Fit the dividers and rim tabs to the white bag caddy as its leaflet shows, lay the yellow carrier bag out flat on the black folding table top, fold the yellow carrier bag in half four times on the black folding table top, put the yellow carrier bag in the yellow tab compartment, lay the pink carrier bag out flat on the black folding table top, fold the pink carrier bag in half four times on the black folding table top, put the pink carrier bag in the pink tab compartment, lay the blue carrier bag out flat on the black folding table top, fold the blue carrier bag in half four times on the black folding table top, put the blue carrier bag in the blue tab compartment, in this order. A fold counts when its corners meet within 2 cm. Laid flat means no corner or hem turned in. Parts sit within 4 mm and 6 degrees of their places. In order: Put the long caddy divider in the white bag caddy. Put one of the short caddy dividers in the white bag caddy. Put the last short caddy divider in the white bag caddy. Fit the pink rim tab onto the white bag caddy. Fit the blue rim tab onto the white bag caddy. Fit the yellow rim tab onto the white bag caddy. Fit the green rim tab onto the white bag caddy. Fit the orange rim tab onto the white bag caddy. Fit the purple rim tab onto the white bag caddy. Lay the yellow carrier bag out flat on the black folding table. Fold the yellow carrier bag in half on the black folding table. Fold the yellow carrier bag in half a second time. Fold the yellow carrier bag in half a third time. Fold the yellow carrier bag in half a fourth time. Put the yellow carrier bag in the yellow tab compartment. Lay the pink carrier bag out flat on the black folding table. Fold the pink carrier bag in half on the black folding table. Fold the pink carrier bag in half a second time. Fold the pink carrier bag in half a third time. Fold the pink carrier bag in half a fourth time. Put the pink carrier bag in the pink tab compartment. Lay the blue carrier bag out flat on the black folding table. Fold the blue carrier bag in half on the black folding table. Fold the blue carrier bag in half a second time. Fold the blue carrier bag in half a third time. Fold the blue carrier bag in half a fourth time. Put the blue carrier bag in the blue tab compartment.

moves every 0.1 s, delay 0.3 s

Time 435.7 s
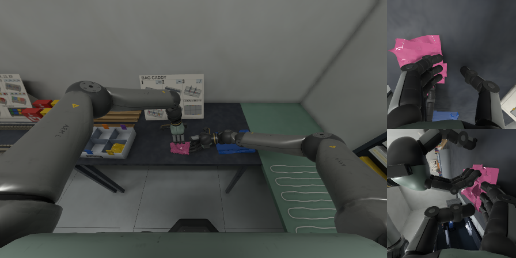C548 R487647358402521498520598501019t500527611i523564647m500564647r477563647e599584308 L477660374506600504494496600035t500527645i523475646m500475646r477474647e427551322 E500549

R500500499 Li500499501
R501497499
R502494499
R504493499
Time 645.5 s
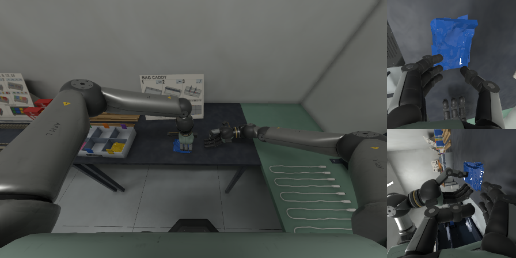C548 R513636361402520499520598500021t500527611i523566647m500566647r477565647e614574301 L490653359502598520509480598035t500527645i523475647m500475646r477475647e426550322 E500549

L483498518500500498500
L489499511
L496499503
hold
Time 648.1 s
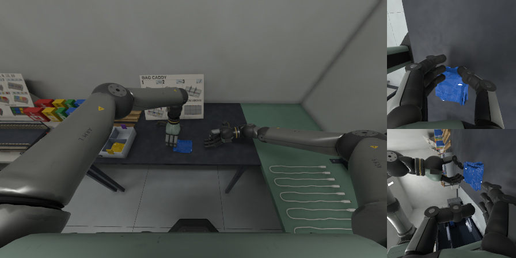C548 R513637361402520499520598500021t500527611i523566647m500566647r477565647e614573301 L467657364487596477505524597022t500521645i523481646m500481646r477481646e443553323 E500549

hold
hold
hold
L499503499
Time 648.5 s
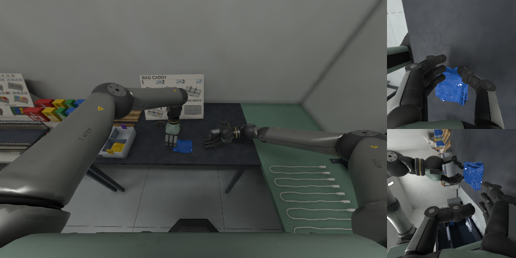C548 R513637361402520499520598500021t500527611i523566647m500566647r477565647e614573301 L466657364487596477505524597022t500521645i523481646m500481646r477481646e443553323 E500549

L499507498
L499507498
L498505499
L499504498
L499504498
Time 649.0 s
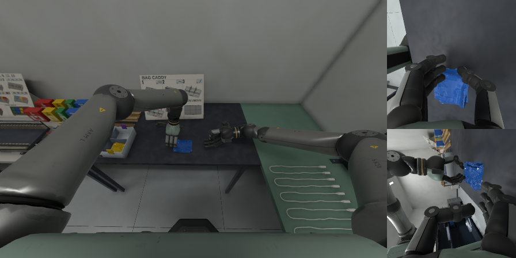C548 R513637361402520499520598500021t500527611i523566647m500566647r477565647e614573301 L466659364487596477505524597022t500521645i523481646m500481646r477481646e443554323 E500549

L499504498
L499504497
Lt500502501
Lt500503501
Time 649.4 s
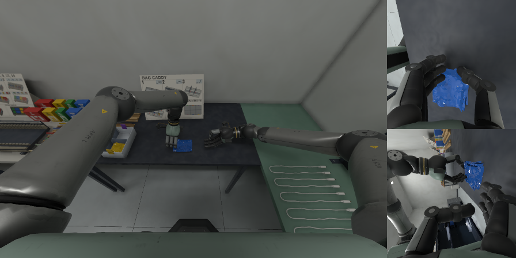C548 R513637361402520499520598500021t500527611i523566647m500566647r477565647e614573301 L466661364487597478505523597020t500519644i523481646m500481646r477481646e444555323 E500549

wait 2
L499499499500500500500t500504502
hold
Lt500504502
hold
L499499499t500504501
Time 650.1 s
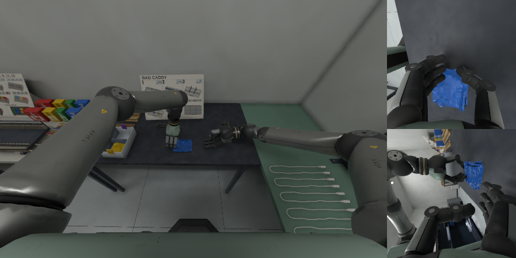C548 R513637361402520499520598500021t500527611i523566647m500566647r477565647e614573301 L466661365487597478505523597021t500519644i523481646m500481646r477481646e443555323 E500549

hold
hold
hold
hold
L499499499
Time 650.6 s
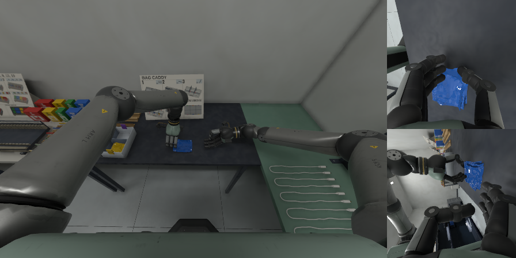C548 R513637361402520499520598500021t500527611i523566647m500566647r477565647e614573301 L466660365487597478505523597022t500521645i523481646m500481646r477481646e444555323 E500549

Lt500502500
hold
Lt500501500
Lt500501500i500499500m500498500r500499500
Lt500505500i500495500m500495500r500495500
Lt500506500m500495500
Lt500506500
Lt500505500
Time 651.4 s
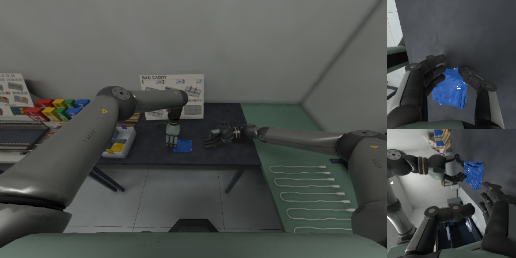C548 R513637361402520499520598500021t500527611i523566647m500566647r477565647e614573301 L466660365487597478505523597025t500523645i523481646m500481646r477480646e444555322 E500549

Lt500504500
L499500498
hold
Lt500503500
Lt500498500i500501500m500501500r500501500
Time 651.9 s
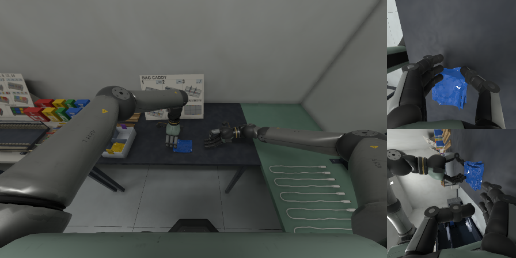C548 R513637361402520499520598500021t500527611i523566647m500566647r477565647e614573301 L466660365487597478505523597033t500527645i523476646m500476646r477476647e444555322 E500549

Lt500494499i500503499m500503499r500503499
Lt500491498i500504499m500504499r500504499
L498499497t500500501i500499500m500499500r500499500
L498497495499500500500t500502501
L498495496m500497501
L499496497
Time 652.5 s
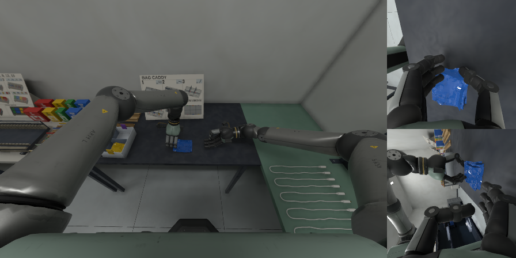C548 R513637361402520499520598500021t500527611i523566647m500566647r477565647e614573301 L466660365487597478505523597026t500523644i523479646m500479646r477478646e444555322 E500549

hold
hold
L500496499
L500493498501501499500
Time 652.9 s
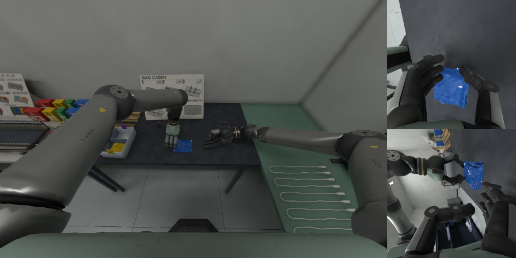C548 R513637361402520499520598500021t500527611i523566647m500566647r477565647e614573301 L466659364487596477505524597032t500525645i523476646m500476647r477476646e443554322 E500549

L502492498504502498500
L504492499508501497500
L507492499509501496500
L510492498508501496500
L513492499508501496500
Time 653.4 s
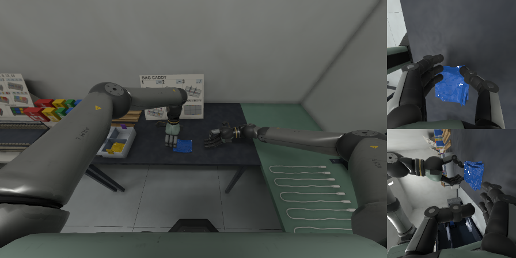C548 R513637360402520499520598500021t500527611i523566647m500566647r477565647e614573301 L467657364487597480507521597032t500525645i523476646m500476647r477476646e440552322 E500549

L515493499508501496500
L509496499505500497500
L502498499502500499500
hold
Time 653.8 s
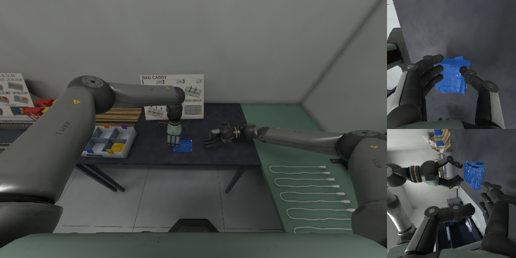C548 R513637361402520499520598500021t500527611i523566647m500566647r477565647e614573301 L472654364492599493509508599032t500526645i523476646m500476647r477476646e431548322 E500549

hold
L490501498496500501500
L481503497493499503500
L481504497492499504500
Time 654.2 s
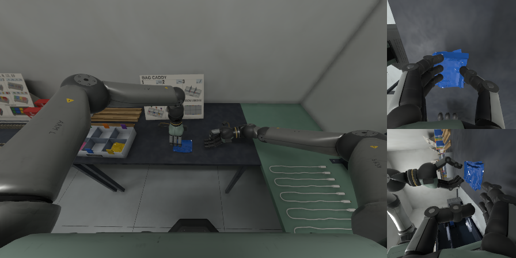C548 R513637361402520499520598500021t500527611i523566647m500566647r477565647e614573301 L474653364495600497509503599032t500526645i523476646m500476647r477476646e429547322 E500549

L484504497492499504500
L487505497491499504500
L492505497492499503500
L497505498496499502500
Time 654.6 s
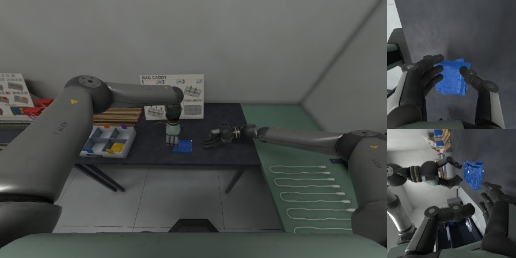C548 R513637361402520499520598500021t500527611i523566647m500566647r477565647e614573301 L469654364492599490508510599032t500526645i523476646m500476647r477476646e431548322 E500549

L499505499
L500505498
L501505498
L501505499501500500500
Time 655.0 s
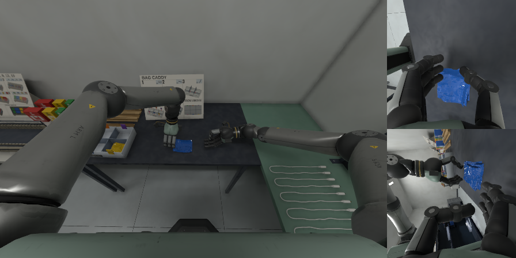C548 R513637360402520499520598500021t500527611i523566647m500566647r477565647e614573301 L465657363487597478506523597032t500526645i523476646m500476647r477476646e438552322 E500549

L501504499502500500500
L501503498502500500500
L500502498503500500500
L499501498503500500500
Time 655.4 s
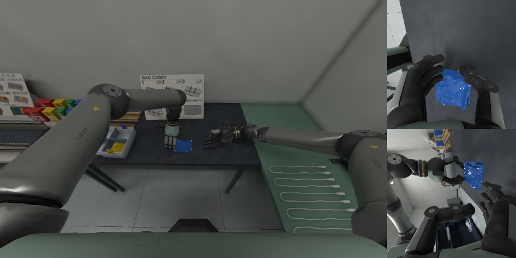C548 R513637361402520499520598500021t500527611i523566647m500566647r477565647e614573301 L465660363487597479506522597032t500526645i523476646m500476647r477476646e440554323 E500549

L499502498503500499500
L499502498504500499500
L499502497504500500500
Lt500502501
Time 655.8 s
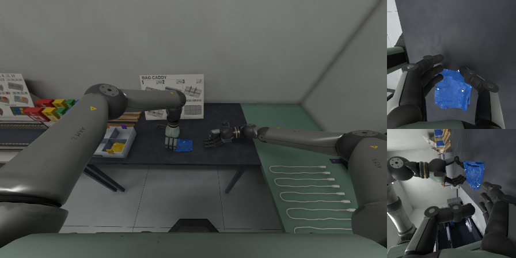C548 R513637361402520499520598500021t500527611i523566647m500566647r477565647e614573301 L466661363487598482506518598032t500525645i523476646m500476647r477476646e437554323 E500549

hold
hold
Lt500503501
hold
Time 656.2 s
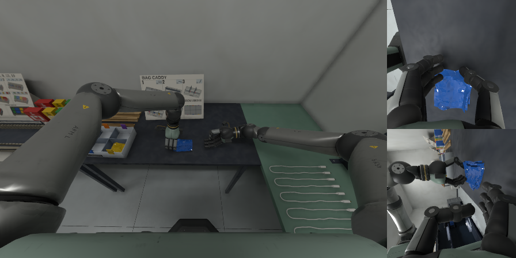C548 R513637361402520499520598500021t500527611i523566647m500566647r477565647e614573301 L466661363487598488506513599031t500525644i523476646m500476647r477476646e434553322 E500549

L498501498501500500500
L498502498503500499500
L499502498504500499500t500504501
L499502498503500500500
hold
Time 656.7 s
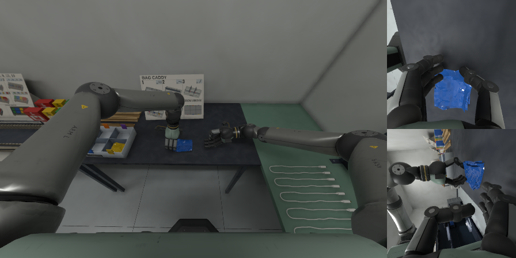C548 R513637361402520499520598500021t500527611i523566647m500566647r477565647e614573301 L466661363487599489506512599031t500525645i523476646m500476647r477476646e433552322 E500549

L499501499
L499501499500500500500
hold
Lt500505501
Lt500505502
